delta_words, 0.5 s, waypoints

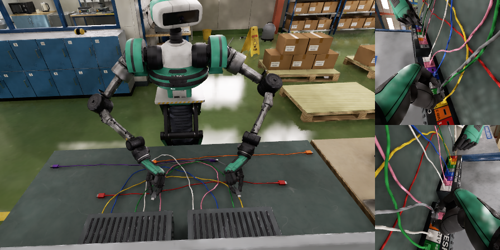R -163 727 527, -12 71 -69, 99 0 -17, 3, tips 15 35 124, 15 60 125, 7 45 63, -10 43 56, -22 42 51. L 182 726 532, 15 70 -69, 98 -1 20, 3, tips 15 -35 124, 15 -60 126, 7 -45 63, -10 -43 56, -22 -42 51. Base. Camera 795, -2 59 81, 100 3 0

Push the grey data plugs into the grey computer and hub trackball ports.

R right 60 down 20 near 48 ccw 11 tipright 1 close 3t505529487i506473487m500500500r500500500l501499501 L left 53 down 20 near 48 cw 10 close 3t505469486i506531485m500500500r500500500l500500500 B500500500
